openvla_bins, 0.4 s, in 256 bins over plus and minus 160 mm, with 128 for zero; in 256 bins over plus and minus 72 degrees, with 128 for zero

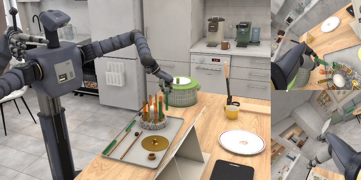R -355 -161 976, 93 22 -31, -37 35 -86, 96, tips 15 -12 123, 21 106 124, 4 106 125, -13 107 122, -28 104 102. L 183 13 1605, 9 90 42, -99 2 17, 3, tips 15 -33 124, 16 -58 126, 7 -44 63, -10 -42 57, -22 -42 51. Camera 866, -6 -92 -40

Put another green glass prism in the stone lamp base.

128 128 128 128 128 128 255 128 128 128 128 128 128 128 128 128 128 128 128 128 128 128 119 135 127 126 127 128 0 128 128 128 128 128 128 128 128 128 128 128 128 128 128 128
